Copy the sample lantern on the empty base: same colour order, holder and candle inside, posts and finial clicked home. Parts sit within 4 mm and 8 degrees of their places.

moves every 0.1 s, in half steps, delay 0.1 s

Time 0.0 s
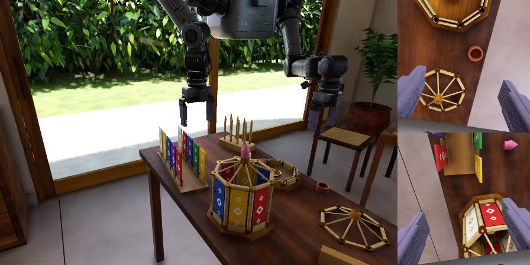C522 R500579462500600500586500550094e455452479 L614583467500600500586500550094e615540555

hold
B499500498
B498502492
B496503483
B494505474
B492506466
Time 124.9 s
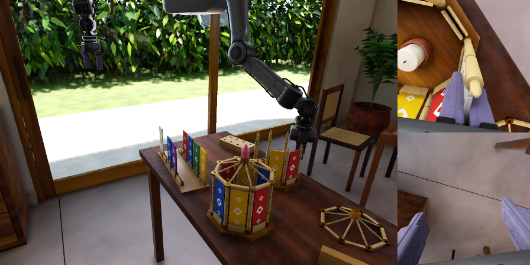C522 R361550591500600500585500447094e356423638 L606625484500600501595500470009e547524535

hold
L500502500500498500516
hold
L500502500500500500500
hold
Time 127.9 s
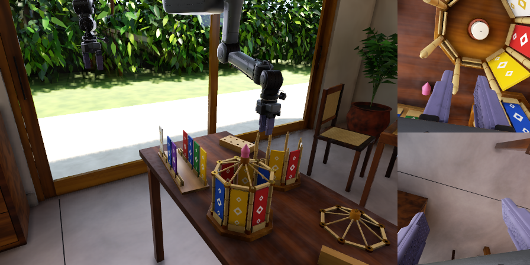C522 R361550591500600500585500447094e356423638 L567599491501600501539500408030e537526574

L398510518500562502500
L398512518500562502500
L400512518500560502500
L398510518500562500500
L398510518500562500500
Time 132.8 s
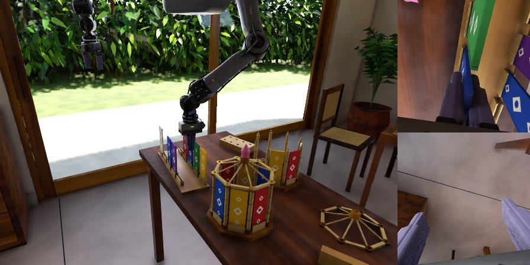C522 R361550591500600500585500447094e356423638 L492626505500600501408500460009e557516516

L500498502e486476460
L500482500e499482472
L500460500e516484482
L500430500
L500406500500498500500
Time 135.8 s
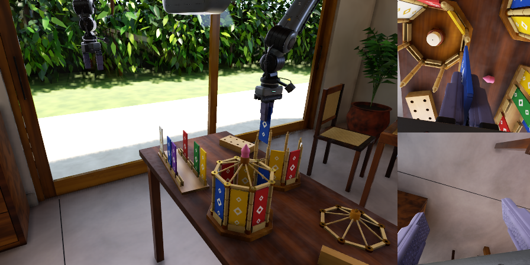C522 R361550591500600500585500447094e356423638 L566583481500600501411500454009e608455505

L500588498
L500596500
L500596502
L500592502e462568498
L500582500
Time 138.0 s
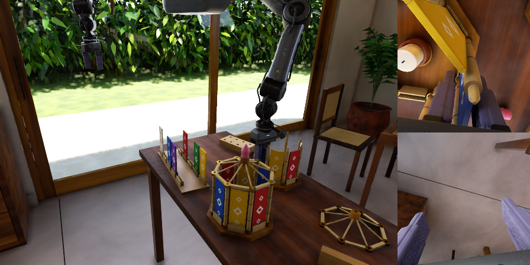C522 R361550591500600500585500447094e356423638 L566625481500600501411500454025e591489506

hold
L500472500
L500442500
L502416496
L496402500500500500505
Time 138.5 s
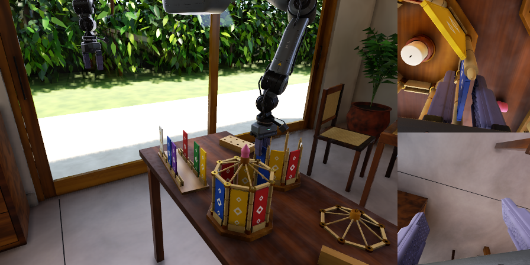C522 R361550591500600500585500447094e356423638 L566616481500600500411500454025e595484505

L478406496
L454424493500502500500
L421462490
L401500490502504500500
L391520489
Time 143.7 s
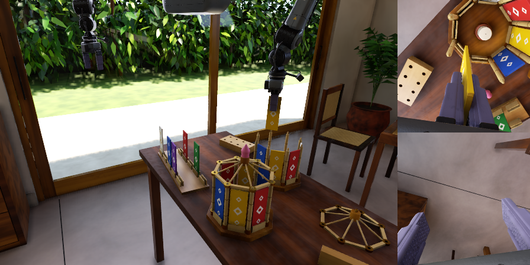C522 R361550591500600500585500447094e356423638 L583580508501600500463500407009e612439509

L533500515
L512500503
hold
hold
hold
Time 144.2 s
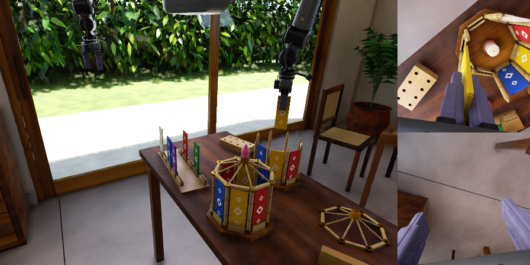C522 R361550591500600500585500447094e356423638 L592580512501600500470500405009e612437510

hold
L498500502
hold
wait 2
L500524500
L500550500
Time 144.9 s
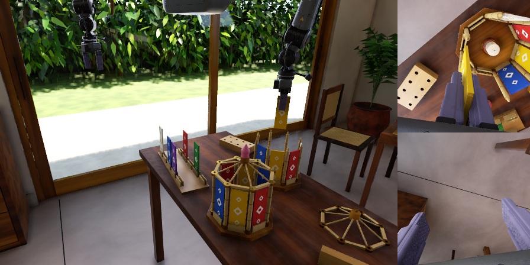C522 R361550591500600500585500447094e356423638 L591581512501600500470500405009e612437510

L498574500
L500588500
L500596502
L500596500
L500592498
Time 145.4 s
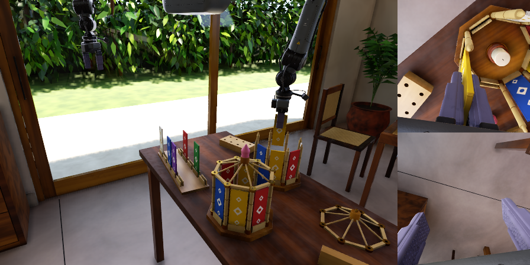C522 R361550591500600500585500447094e356423638 L591604512500600500470501405009e611458511

L500582500498500500500e477576508
L500558500
L498534498
L502524500
L500524500
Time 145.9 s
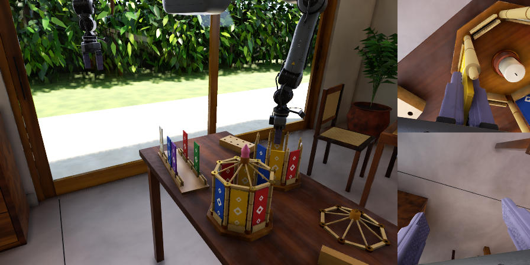C522 R361550591500600500585500447094e356423638 L591621512501600500470500405009e606476513

L500522500
L500518500
L500510500
hold
hold
L500504500500500500516
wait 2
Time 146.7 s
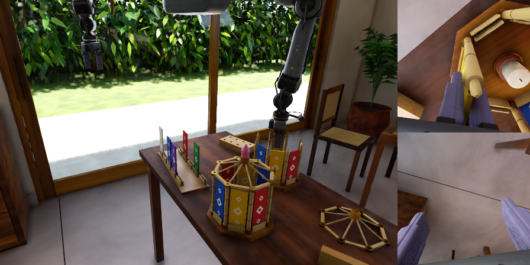C522 R361550591500600500585500447094e356423638 L591625512500600500470500405009e604480514

hold
hold
hold
hold
hold
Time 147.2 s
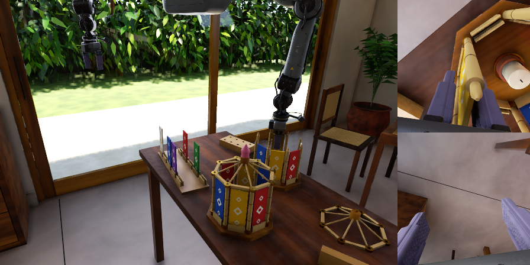C522 R361550591500600500585500447094e356423638 L591625512500600500470500405025e604481514

L500474500
L500444500
L504416498
L498402502500500500505
L482404502500506500500
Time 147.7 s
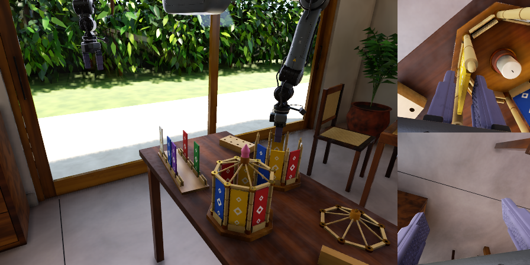C522 R361550591500600500585500447094e356423638 L591614512500600500470500405025e608470512

L459418504502514500500
L427454507502520500500
L403490508500524500500
L390510511500524502500
L392512511500524502500
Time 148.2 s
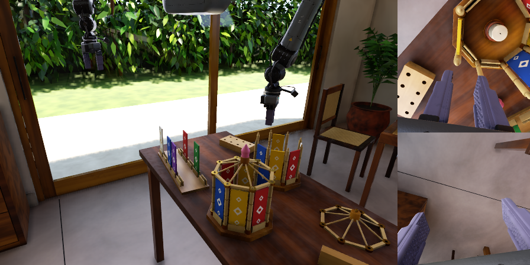C522 R361550591500600500585500447094e356423638 L577597513501600500457500410030e610459510

L395512509500524500500
L393512509500524500500
L393512509502524500500
L395512509500524500500e449570487
L393512509500524500500
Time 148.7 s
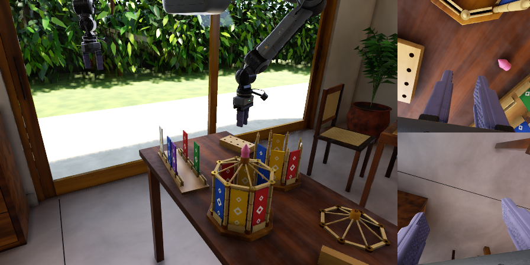C522 R361550591500600500585500447094e356423638 L547600516500600500437500422030e602477509

L395512509500524500500
L395512509500522500500
L395512509500522498500
L393510509500524500500
L392510511500524500500
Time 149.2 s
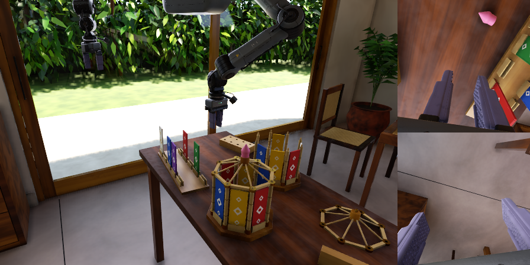C522 R361550591500600500585500447094e356423638 L517604518500600500421500438030e584496506

L396512512500524500500
L397512510500522500500
L415510507500520500500
L435506505500514500500
L468502503500508500500
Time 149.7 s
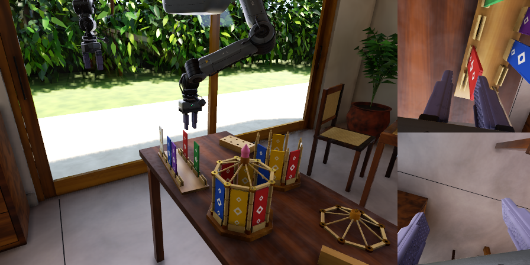C522 R360550591500600500585500447094e356423638 L489607521500600500410500457030e559508506

L490500501
hold
hold
L498522502
L498546502
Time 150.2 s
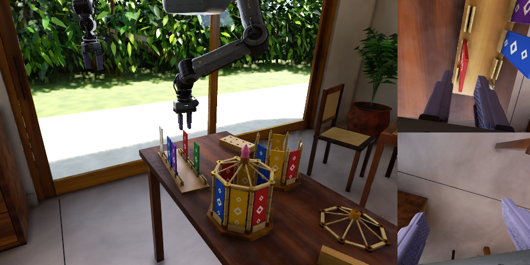C522 R361550591500600500585500447094e356423638 L485607521500600500408500460030e555510506

L500562502e479510508
L500568500
L500556500
L502536502500500500471
L500522500
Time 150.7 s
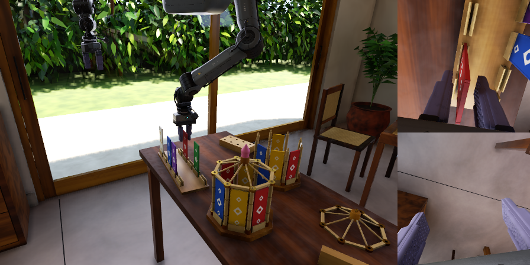C522 R361550591500600500585500447094e356423638 L485623522500600500408500460030e550513509

L500514498
L500506500
hold
hold
hold
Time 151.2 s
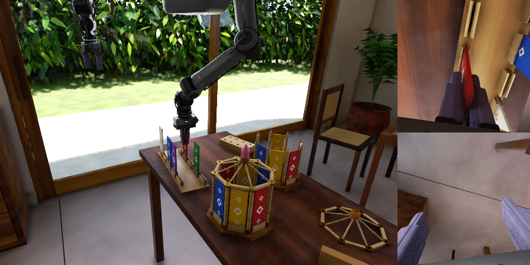C522 R361550591500600500585500447094e356423638 L485626521500600500408500460009e548513510

hold
hold
L498484500
L500464500
L502438498500496500500
L510418497500488500500
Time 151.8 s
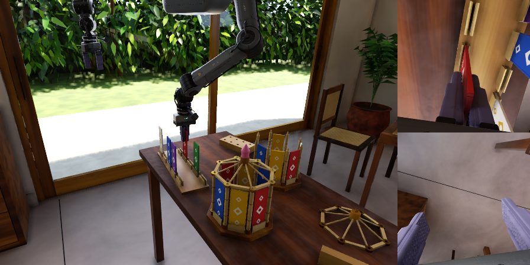C522 R361550591500600500585500447094e356423638 L485620522500600500408500460009e550512509

L537420496500474500500
L563432492500458498500
L583448490500452498500
L592460489500452500500
L600464488500450500500
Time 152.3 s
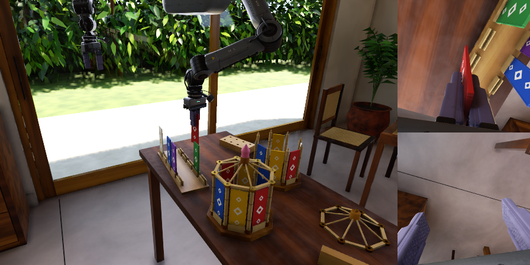C522 R361550591500600500585500447094e356423638 L499601520500600500426500432009e568506507

L600464488502450500500
L596466488502452500500
L596466488500452498500
L596464488500452500500e572416499
L596464488500452500500e567406497
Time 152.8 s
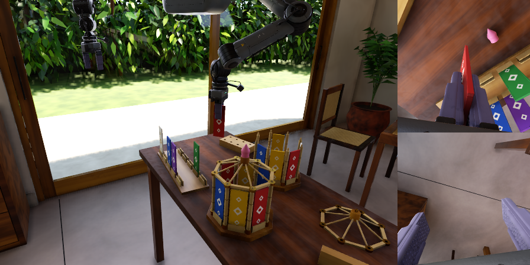C522 R361550591500600500585500447094e356423638 L526591516500600500466500406009e593490509

L598464488500452500500
L594466489500452500500
L594466487500452500500
L596466488500452500500
L600478488500452500500
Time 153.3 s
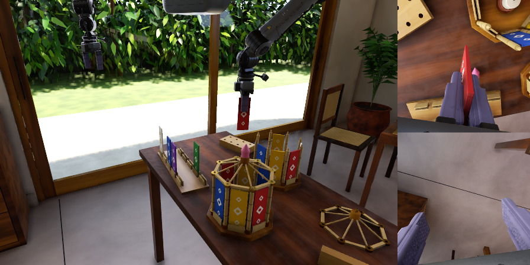C522 R361550591500600500585500447094e356423638 L553582513500600500512500401009e608463509

L596492488500454500500
L579500490500462502500
L561504492500472502500
L535504495500486500500
hold
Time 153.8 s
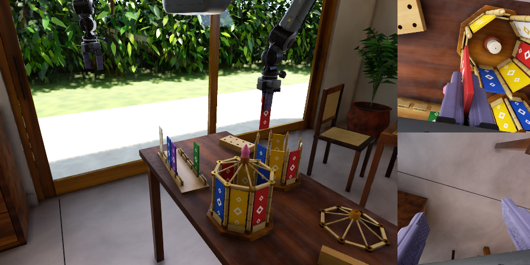C522 R361550591500600500585500447094e356423638 L574580510500600500546500411009e611443508

hold
hold
L500522500
L500548500
L500574502
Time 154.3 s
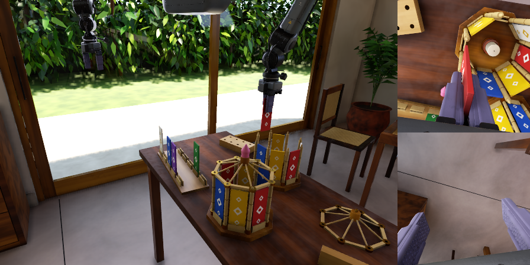C522 R361550591500600500585500447094e356423638 L575584510500600500546500411009e611445509

L500590500
L498596500
L498596500
L500590500
L500582500
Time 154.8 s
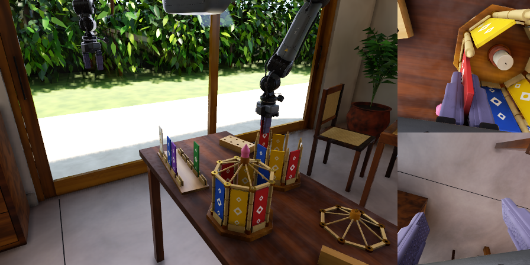C522 R361550591500600500585500447094e356423638 L575609510500600500546500411009e609468513

L500558500
L500536500
L502524498
L502524500
L500522500
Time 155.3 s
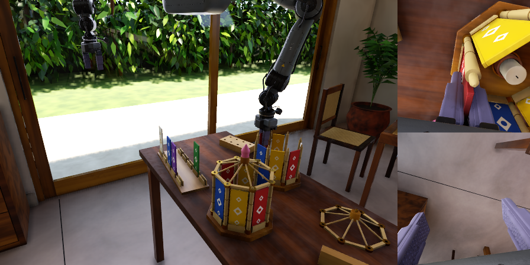C522 R361550591500600500585500447094e356423638 L575622510500600500546500411009e605482516

L500518500
L500510500
hold
hold
L500504500500500500516
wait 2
